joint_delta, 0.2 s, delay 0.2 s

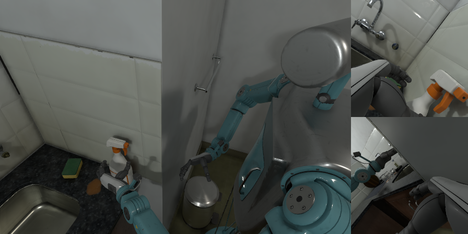R joints 39 46 -102 95 58 30 74, 305 -38 927, -19 97 -14, 98 17 -13, 96, tips 15 -12 123, 21 106 124, 4 106 125. L joints 32 28 -45 80 25 -5 98, 601 93 1035, 36 -91 -21, -93 -37 1, 76, tips 15 -1 124, 21 -92 125, 4 -92 125. Torso joints 438. Camera 232 496 1692, 25 -74 -63, -94 -35 4

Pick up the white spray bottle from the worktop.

R515339446259397637604500t500500500i500500500 L499499502501499497499501t500500500i500500500m500500500
